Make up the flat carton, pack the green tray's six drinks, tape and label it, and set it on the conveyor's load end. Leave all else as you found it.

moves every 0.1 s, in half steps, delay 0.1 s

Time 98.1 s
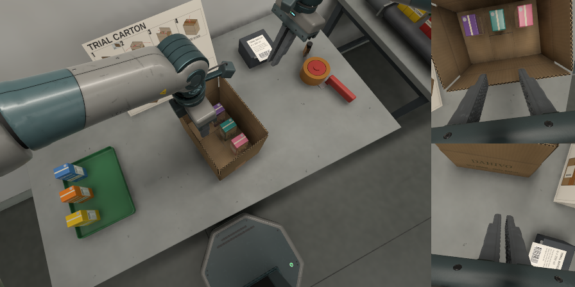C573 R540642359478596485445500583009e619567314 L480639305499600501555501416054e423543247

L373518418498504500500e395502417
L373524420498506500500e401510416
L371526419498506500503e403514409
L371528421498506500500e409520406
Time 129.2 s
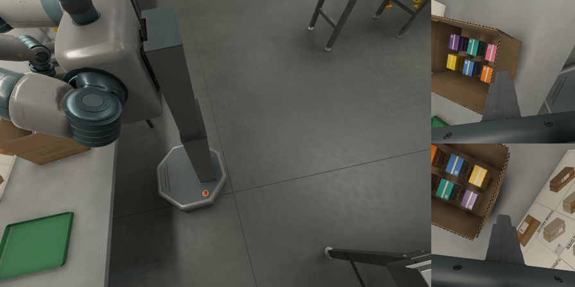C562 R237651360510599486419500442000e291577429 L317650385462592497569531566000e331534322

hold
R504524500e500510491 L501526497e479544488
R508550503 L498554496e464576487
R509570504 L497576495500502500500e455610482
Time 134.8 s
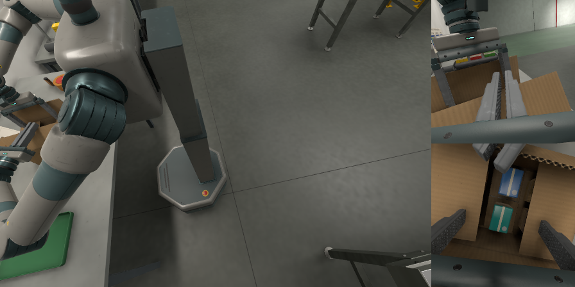C562 R276680376506599485409499458128e298586463 L288658364505504600600500495008e356637251

L484564557483498502500
L489566541482498500500
L496566524e484504530
L500560509e493512526
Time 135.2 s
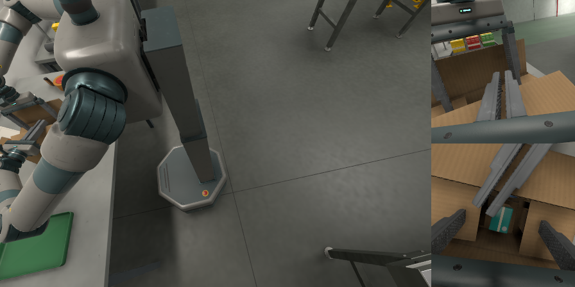C562 R276680376506599484409499458128e298586463 L284668374505512599600500495008e351639261

L507538487
L516508465
L521488444
L525482434503500501500
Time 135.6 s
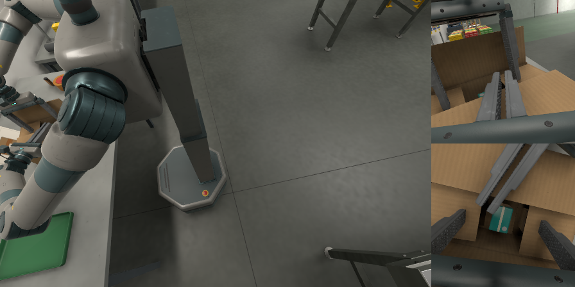C562 R276680376507598484409499458128e298587463 L285673373504513599600500496007e351640262

L524494432507500501500
L521504440513500500500
L516520461515502499500
L508532480515502499500
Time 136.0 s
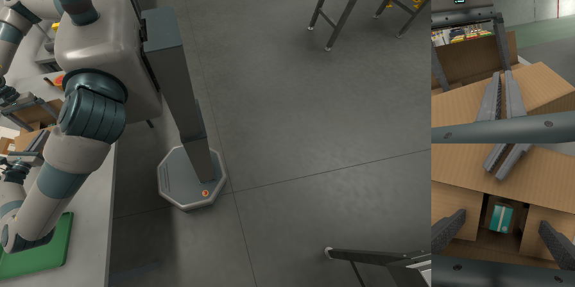C562 R276680376506599484409499458128e298587463 L289672362504508600600500496008e357641255

L505536493
L503528501
hold
L504510500
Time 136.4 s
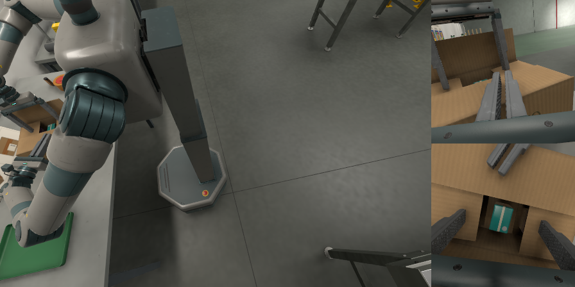C562 R276680376506599484409499458128e298587463 L289676360505502600600501495008e359646258

hold
hold
R502458504500504500500
R500412509500508500500e505450515 Le498502505
R497374513500510500500e508428521
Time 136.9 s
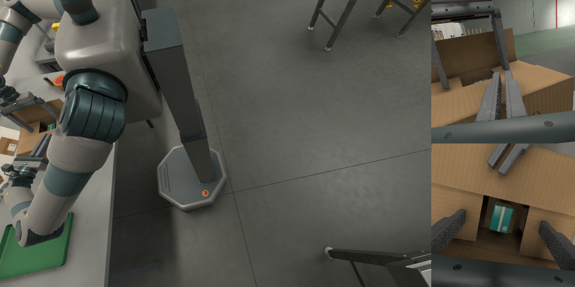C562 R276679376506599485409500459128e298586463 L289676360505502600600500495008e358646258

R496366518499510498500
R489382537499508498500
R480408559502508499500
R469444590
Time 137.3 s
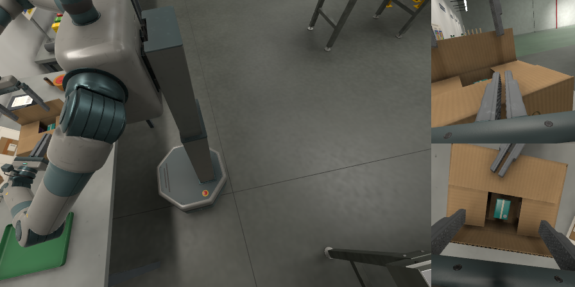C562 R275658379505599484407499464128e300574469 L289676360505502600600500495008e358646258

R465482605
R470528587
R485560550e513528525
R503554496500500500500 Le498500505
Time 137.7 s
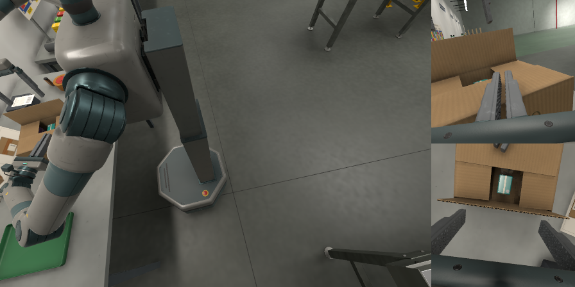C562 R269652395505599484406500466128e306573480 L289676360505502600600500495008e358646258

R514528457
R521504440
R524502441
R523508444
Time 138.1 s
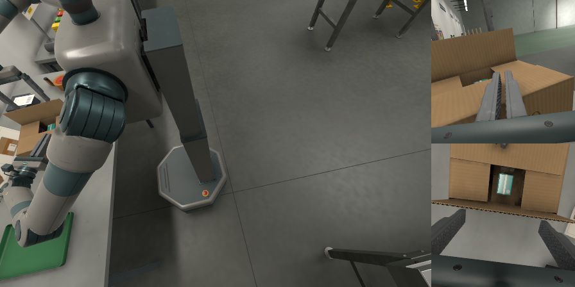C562 R270659392506599484406500466128e304575477 L289676360505502600600500495008e358646258

R520516443
R520526443
R521536444
R520546450
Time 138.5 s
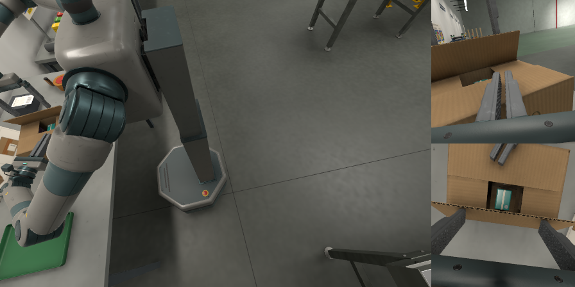C562 R273662383505599485406500466128e301576470 L289676360505502600600500495008e358646258

R517554458
R512560471
R508560480
R504554491
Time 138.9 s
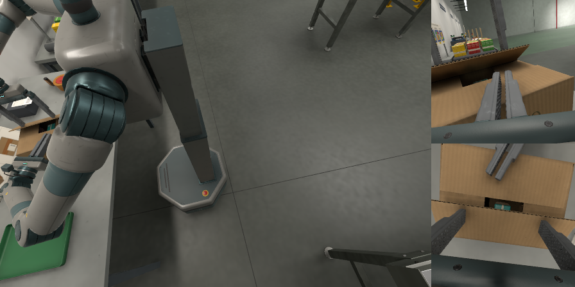C562 R276670375505599484406500466128e298580464 L289676360505502600600500495008e358646258

R504546498 L504506500
R501534502 L504494503491500500500
R500524504 L501480511482500500500
L494476532480500501500
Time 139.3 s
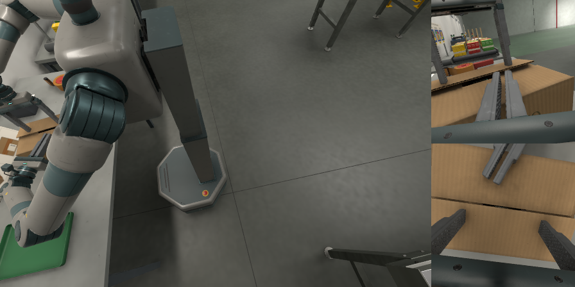C562 R277677373506598484406500467128e297585462 L289676360505503600600500495008e358645258

L484480553480500501500
L480492571
L478500572
L484516553
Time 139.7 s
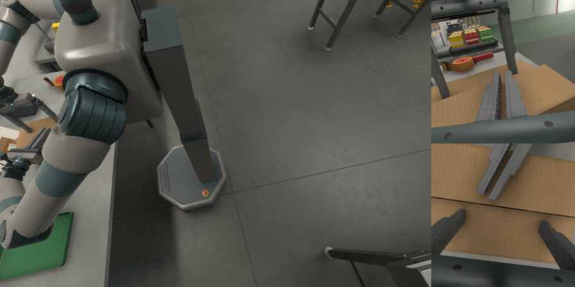C562 R277678373506598484406500467128e297586461 L287673368505514599600500495008e353640258

L492524529
L498522510
L502514504
hold
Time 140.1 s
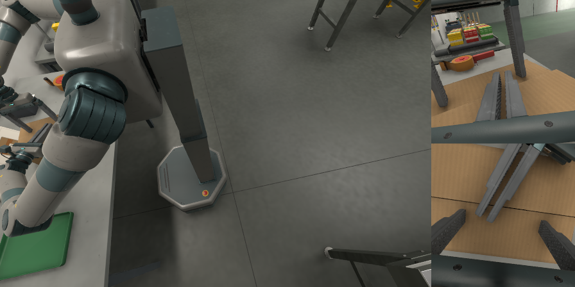C562 R277679373506598484406500467128e297586461 L285676374505514599600500495008e351642265

hold
R489478537500502500500
R478456572500508500500e520472553
R464456606501522502500
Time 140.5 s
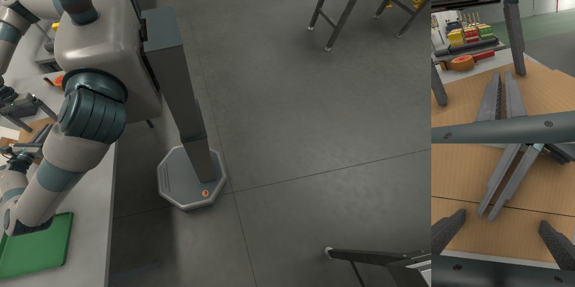C562 R276678375506599484406500467128e298585463 L285676374505514599600500495008e351642265

R459478624502538499500
R456500634504548498500
R454508640504554498494
R459510641504554500500e549498579
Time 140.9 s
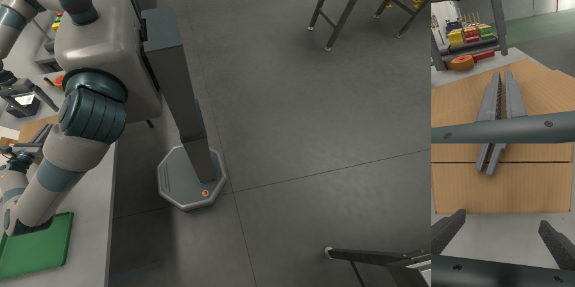C562 R269673395503599484401501485128e305582478 L285676375505514599600500495008e351642265

R464510641504554500487 Le493494504
R471512642504554500500
R476512644504556498489
R482514646504556498500
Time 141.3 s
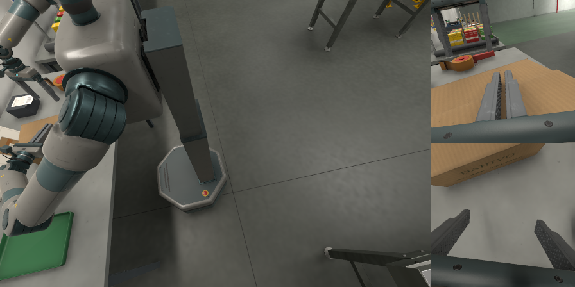C562 R262675419498599486402501518114e314582492 L284676375505514599600500495008e350641265

R483512645504554498490
R485512644504554500500
R486512646504554500489e547504544
R486512646504554500500e541500537
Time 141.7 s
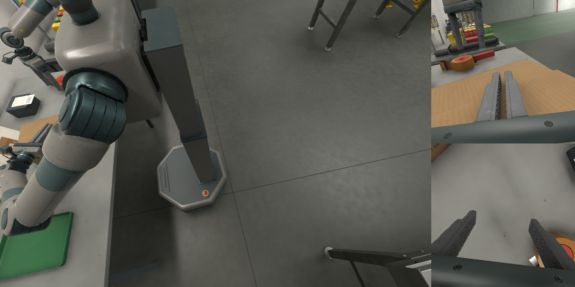C562 R258678445495599488413502550093e325583504 L284676375505514599600500495008e350641265

R486512646504554498490
R486512646504554498500
R486512646504554500490
R486512646504554500500
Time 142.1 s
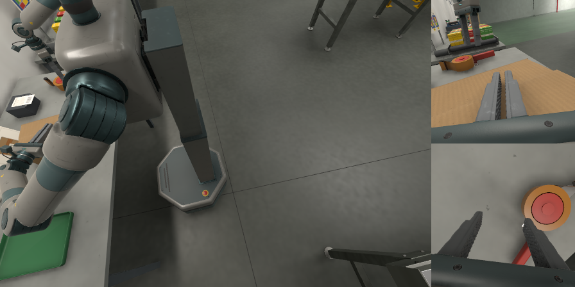C562 R255681471493599492435502576072e332584510 L284676375505514599600500495008e350641265

R488512636504552500500
R492506596504536500500
R497502547503518501500
hold
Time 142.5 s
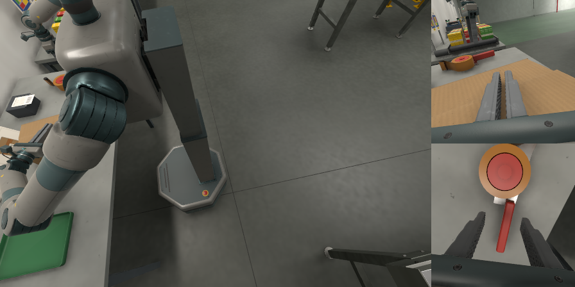C562 R253683495492600496460501592062e336585513 L284676375505514599600500495008e350641264

hold
hold
hold
hold
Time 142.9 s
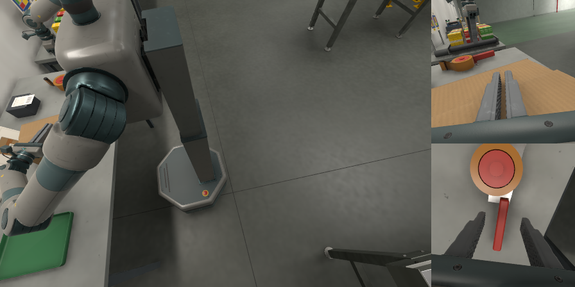C562 R252683496492600497462500593062e337586514 L284676375505514599600500495008e350641265

R502498499
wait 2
R503532501e483508488
R504566500e475518481
R507590501502502499500
R506590499
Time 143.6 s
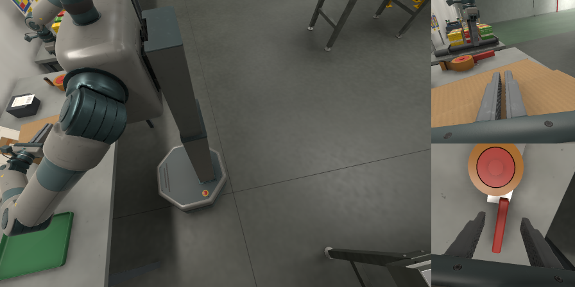C562 R252688496492600497462500593062e335587512 L284676375505514599600500495008e350641265

R504586500500502500500
R504578500
R503556501
R502532499
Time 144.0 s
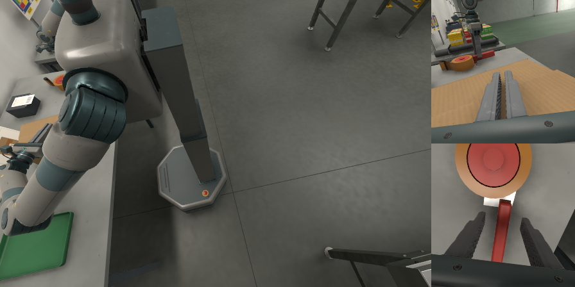C562 R253704497492600497463500593062e331593509 L284676375505514599600500495008e350641265

hold
hold
hold
R504498498500500500460
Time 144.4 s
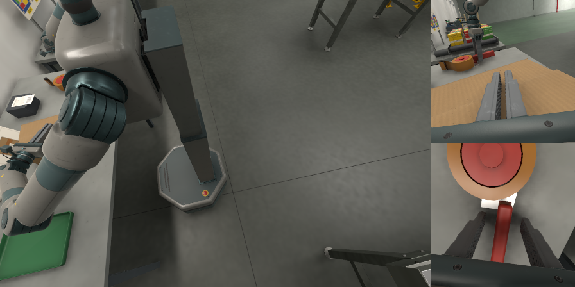C562 R253708497492600497463500593062e330595507 L284676375505514599600500495008e350641265

R504498498500500500460
R502498499500500500460
R502498499500500500471
hold
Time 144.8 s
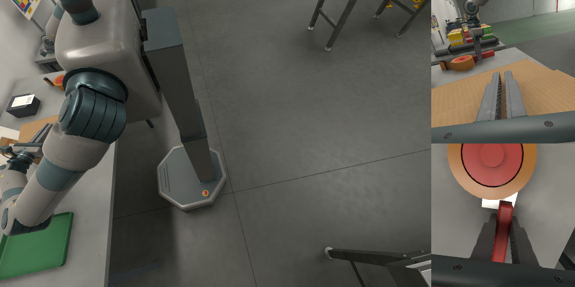C562 R253708497492600497463500593022e330595507 L284676375505514599600500495008e350641265

hold
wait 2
R502454481497504495500
R502414463495508489500
R503390431490514485500
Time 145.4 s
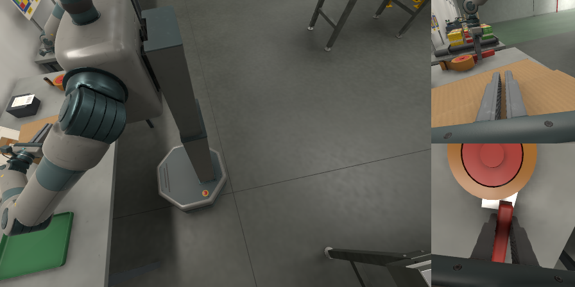C562 R253706496495600497464501593022e330595507 L284676375505514599600500495008e350641265

R514394408487516482500
R518404390485518479500e472466480
R518408384484518477500
R515410383484518477500
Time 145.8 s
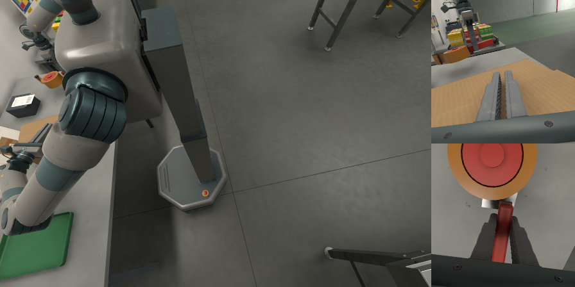C562 R255689480506599490474511596022e328588507 L284676375505514599600500495008e350641265

R515412383484518477500
R512412382484520477500
R509412379484520477500
R508414377483520475500
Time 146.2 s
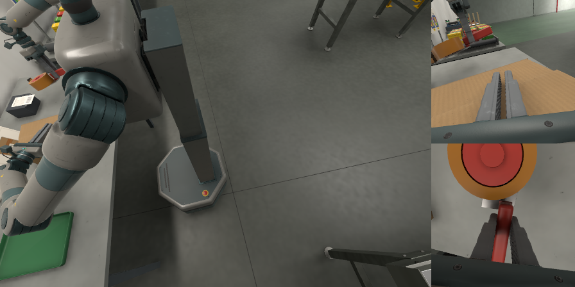C562 R258674460519596481488522597022e323584502 L284676375505514599600500495008e350641265

R507416376483520475500e455482451
R504422375482522473500e454486445 Le496498506
R503426373482522473500e455490442
R501430372481524471500e452498437
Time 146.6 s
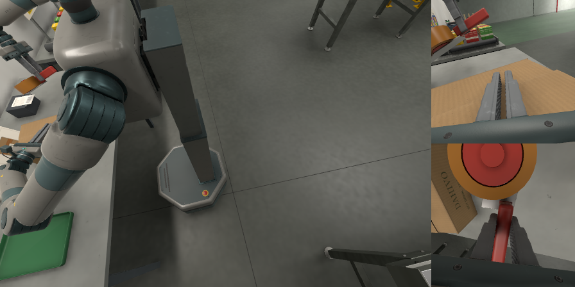C562 R259661439532589468505532595022e315580493 L284676375505514599600500495008e350641265

R497430369481524471500e453502434
R495432370480524470500e457506432
R491432370478526471500e457510432
R489434371478526471500e459512431
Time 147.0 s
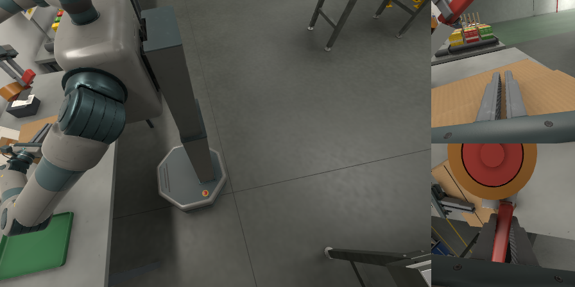C562 R258649416542578454525539589022e307580483 L284676375505514599600500495008e350641265

R487436372480526470500e461514428
R484446376479526468500e466524428
R482456379479526468500e467530425
R481470382479526468500
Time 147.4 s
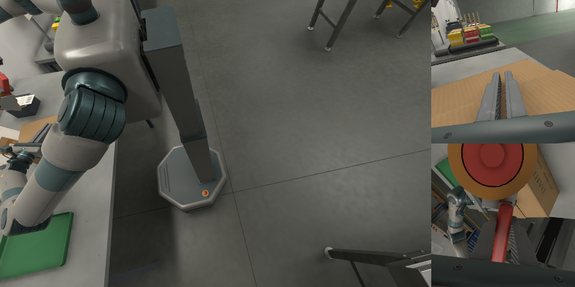C562 R255639394548562438547541578022e301582471 L284676375505514599600500495008e350641265

R478476386479528468500
R478486390479528468500
R478490395479528468500
R476496400481526467500
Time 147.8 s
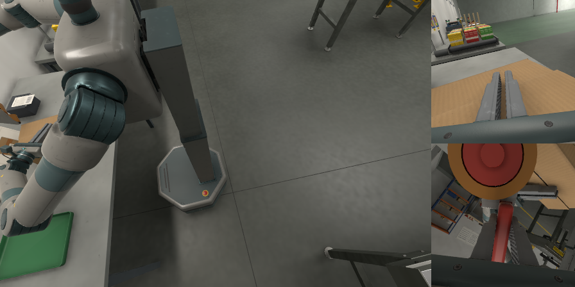C562 R251636374548544424567538564022e297589459 L284676375505514599600500495008e350641265

R476500404481526467500
R476506412479528468500
R474514421479528468500
R473524437479528468500
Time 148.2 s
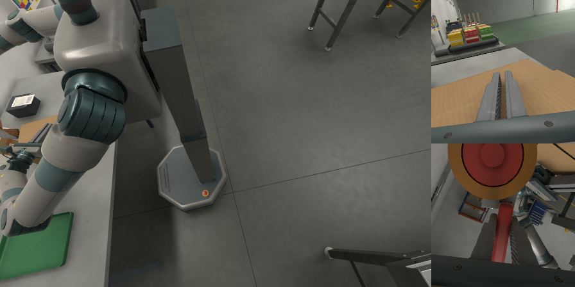C562 R247637357542525413583529548022e295599449 L284676375505514599600500495008e350641265

R472532454482526469500
R482528473487518479500
R492514488495510489500
hold
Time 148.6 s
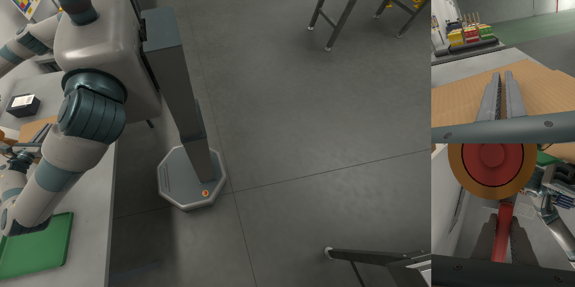C562 R242642350533509406592517534022e296610442 L284676375505514599600500495008e350641265

hold
hold
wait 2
R507494501
R507494501498500501500
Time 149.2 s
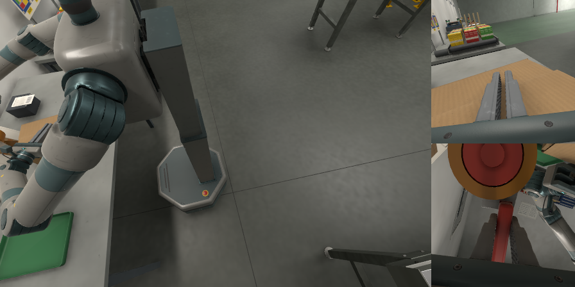C562 R242642350532509406593517533022e297610442 L284676375505514599600500495008e350641265

hold
hold
hold
R521504503499500503500
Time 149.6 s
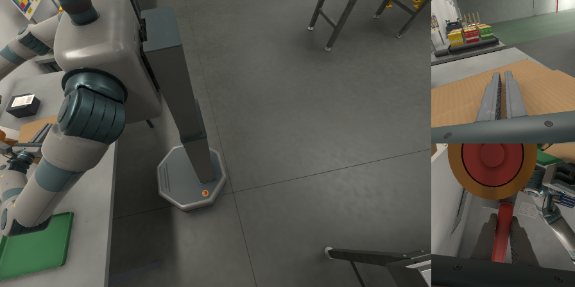C562 R242642350532509406593517533022e297610443 L284676375505514599600500495008e350641265

R540510509
R549510513
R546500515
R532480511e504486534
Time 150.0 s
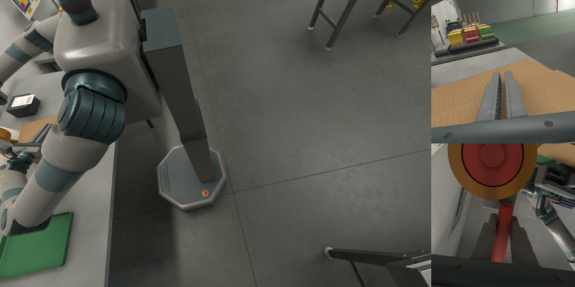C562 R247644351532509406593518533022e299611451 L284676375505514599600500495008e350641265

R521460507
R513444503
R513440503
R510442502
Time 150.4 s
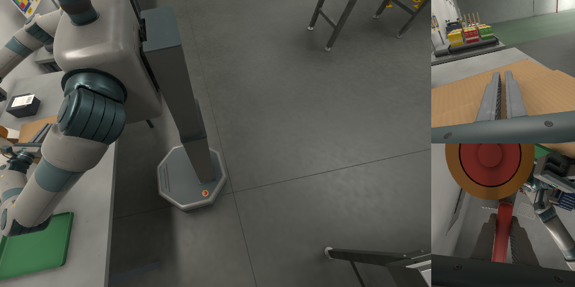C562 R250638352532509406592521533022e300608458 L284676375505514599600500495008e350641264

R510446502
R512456501
R517464503
R530478510500498496500
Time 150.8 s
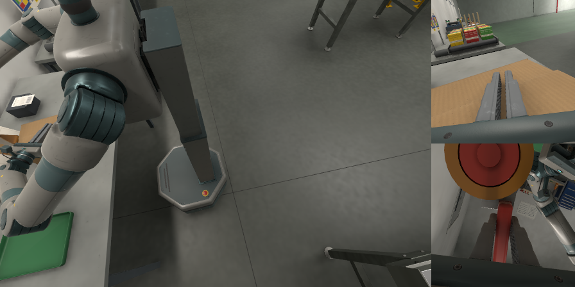C562 R251629352532509406592521533023e300603461 L284676375505514599600500495008e350641264

R547488517498498501500
R570496523496498506500
R589500529496500509500
R598506536496500511500
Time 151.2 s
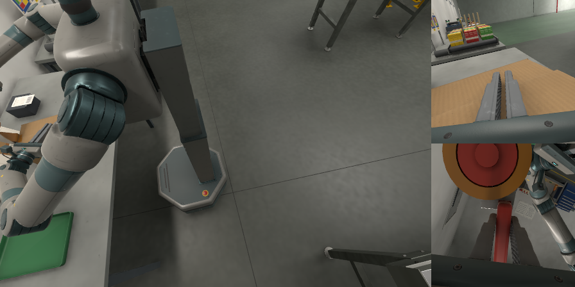C562 R259627355531508405591527532023e302602469 L284676375505514599600500495008e350641265

R596508535496500511500 L504502498
R571510525498498510500 L503492492
R547510514499498507500 L506482481498498501500
R526508507 L518478451
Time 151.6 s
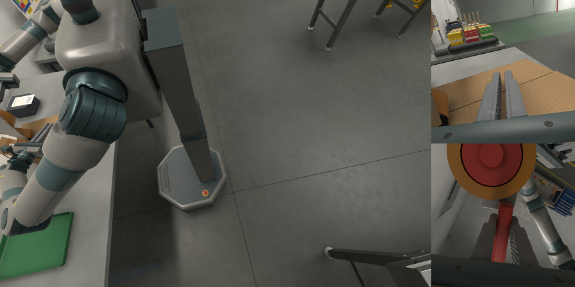C562 R273627361530508405589534531022e310603483 L285676375505514599600500495008e350641264

R520508504501498502500 L529482420
R517508503501500502500 L531494415
R518508504501500502500 L527506433
R521508507499500503500 L517514462
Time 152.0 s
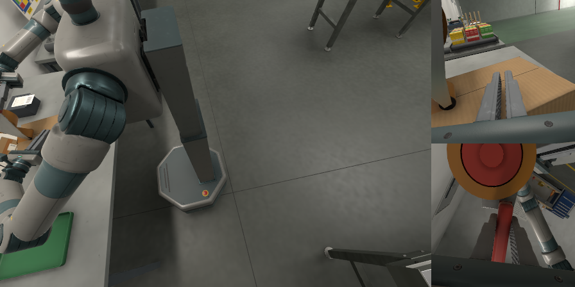C562 R276627361530508405587538531022e312603486 L289674363503515599600500497008e355639254

R530508512499500503500 L508518485
R552510519500500504500e522496529 L503512496
R576512527499500507500
R600514535499500512500
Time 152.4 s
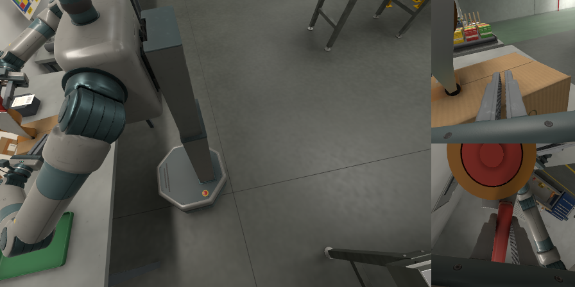C562 R282628364530507405586542530022e315604490 L290676359504514599600500496008e358640252

R616518540496498515500
R622520542496498515500
R622520542495498516500
R622524542496498518500
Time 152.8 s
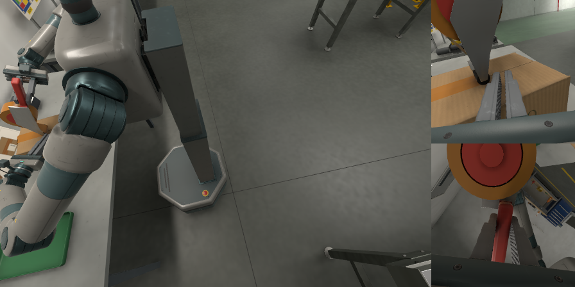C562 R301630370529507404580553528022e326604502 L290676359504514599600500496008e358640253

R624526543495498521500
R627528543495498521500
R627530543495498521500
R624534543494498523500
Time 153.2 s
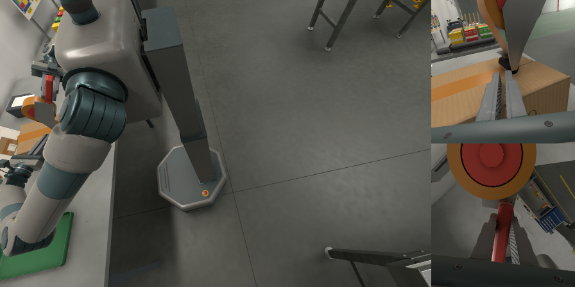C562 R322634378528506404571566524022e340604513 L290676359504514599600500496008e358640253

R621536540494498523500
R613538537493498526500
R602538534493498526500
R583544528494498523500
